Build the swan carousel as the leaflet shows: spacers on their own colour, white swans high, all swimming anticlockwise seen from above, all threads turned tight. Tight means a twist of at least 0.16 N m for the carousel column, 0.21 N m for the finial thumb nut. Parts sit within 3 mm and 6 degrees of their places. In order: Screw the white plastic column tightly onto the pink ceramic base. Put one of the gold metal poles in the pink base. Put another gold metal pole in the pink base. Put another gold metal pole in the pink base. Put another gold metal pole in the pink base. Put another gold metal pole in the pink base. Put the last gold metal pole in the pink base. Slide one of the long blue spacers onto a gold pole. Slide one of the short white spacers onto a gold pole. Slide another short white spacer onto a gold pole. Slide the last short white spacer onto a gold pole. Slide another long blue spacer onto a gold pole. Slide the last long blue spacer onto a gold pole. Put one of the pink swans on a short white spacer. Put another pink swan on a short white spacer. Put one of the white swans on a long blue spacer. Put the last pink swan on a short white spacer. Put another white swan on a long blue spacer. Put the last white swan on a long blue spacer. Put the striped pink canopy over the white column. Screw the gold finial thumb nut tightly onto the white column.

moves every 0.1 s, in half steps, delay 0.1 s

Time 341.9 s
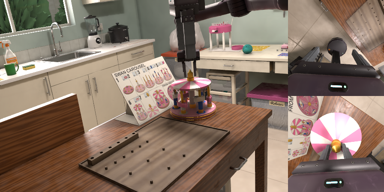C518 R550595605500600500599500483039e600511553 L523529410500600500499500600110e568453349

R504498495502462501500
R504498495502422501500
R503498497500406500500
R502496496500398500500
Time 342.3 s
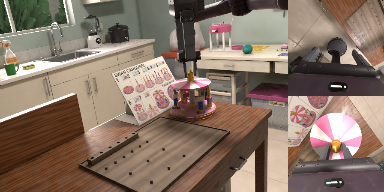C518 R550596605500600500598500521039e602510554 L523529410500600500499500600110e568453349

R502496494500392500500
R504498495500392500500
R503498497500394500500e490486498
R503496497500394500500
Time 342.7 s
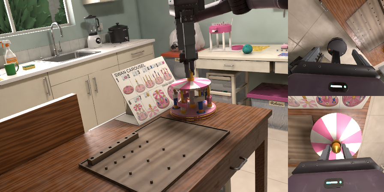C518 R550596605500600500551500586039e602509554 L523529410500600500499500600110e568453349

R502496496502392501500
R502498494503392499500
R504498495501394498500
R503496497500394500500e492502494
